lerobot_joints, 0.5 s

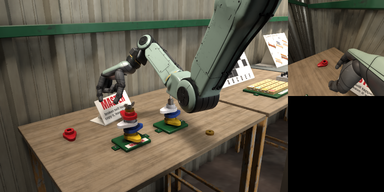R joints 2 24 91 43 -96 -21, 622 153 132, -28 35 -89, 77 64 2, 30, tips 19 22 148, 19 90 150, 8 52 89, -13 49 79. Torso joints 680. Base. Camera -238 414 427, 86 -42 -31, -44 -90 -3
{"j1.pos": 2.2, "j2.pos": 23.6, "j3.pos": 91.4, "j4.pos": 42.8, "j5.pos": -95.9, "j6.pos": -21.2, "grip.pos": 26, "thumb_x.pos": 19.3, "thumb_y.pos": 22.4, "thumb_z.pos": 148.3, "index_x.pos": 19.3, "index_y.pos": 90.0, "index_z.pos": 149.9, "middle_x.pos": 8.2, "middle_y.pos": 52.3, "middle_z.pos": 89.4, "ring_x.pos": -13.4, "ring_y.pos": 48.7, "ring_z.pos": 79.4, "t1.pos": 680.0, "forward.pos": 0.0, "left.pos": 0.0, "turn_left.pos": 0.0}

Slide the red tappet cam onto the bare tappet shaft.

{"j1.pos": -6.8, "j2.pos": 36.9, "j3.pos": 63.6, "j4.pos": 44.2, "j5.pos": -90.3, "j6.pos": -38.1, "grip.pos": 26, "thumb_x.pos": 19.2, "thumb_y.pos": 22.5, "thumb_z.pos": 148.3, "index_x.pos": 19.2, "index_y.pos": 90.3, "index_z.pos": 149.8, "middle_x.pos": 7.4, "middle_y.pos": 52.5, "middle_z.pos": 90.1, "ring_x.pos": -13.4, "ring_y.pos": 48.4, "ring_z.pos": 79.1, "t1.pos": 680.0, "forward.pos": 0.1, "left.pos": 0.0, "turn_left.pos": 0.0}
